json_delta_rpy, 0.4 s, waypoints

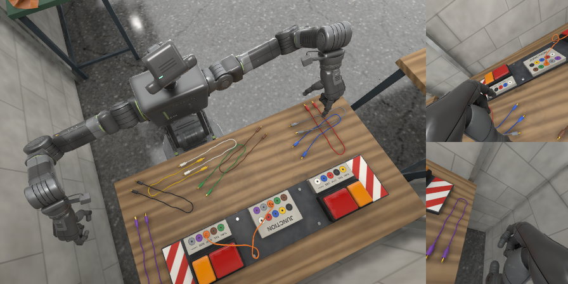R 421 -469 1042, 0 1 -100, 92 -39 0, 15, tips 17 26 106, 17 68 108, 6 43 74, -10 40 67, -22 39 60. L 376 456 1139, 1 -12 -99, -100 -9 0, 63, tips 15 6 125, 15 -99 126, 6 -44 75, -10 -40 66, -21 -39 59. Base. Camera 553 -9 1781, -30 10 -95, 41 91 -4

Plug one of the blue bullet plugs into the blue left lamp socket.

{"right": {"position": {"x": 0.5, "y": 0.4, "z": -0.1}, "thumb": {"thumb_x": -0.1, "thumb_y": -0.2, "thumb_z": 0.0}, "index": {"index_x": 0.0, "index_y": -0.2, "index_z": -0.7}, "middle": {"middle_x": 0.0, "middle_y": -0.1, "middle_z": -0.6}, "ring": {"ring_x": 0.0, "ring_y": 0.0, "ring_z": 0.2}, "little": {"little_x": 0.7, "little_y": 0.0, "little_z": -0.7}}, "left": {"position": {"x": 42.9, "y": 9.6, "z": -73.5}, "rotation": {"roll": -11.2, "pitch": -0.9, "yaw": 7.5}, "grip": 0.36, "thumb": {"thumb_x": 0.2, "thumb_y": -20.3, "thumb_z": -14.8}, "index": {"index_x": 0.1, "index_y": 21.8, "index_z": -18.5}, "middle": {"middle_x": 0.1, "middle_y": 0.0, "middle_z": -0.7}, "ring": {"ring_x": 0.0, "ring_y": -0.1, "ring_z": 0.0}, "little": {"little_x": 0.2, "little_y": 0.0, "little_z": -0.2}}, "base": {"forward": 0.1, "left": -0.1, "turn_left": 0.0}}
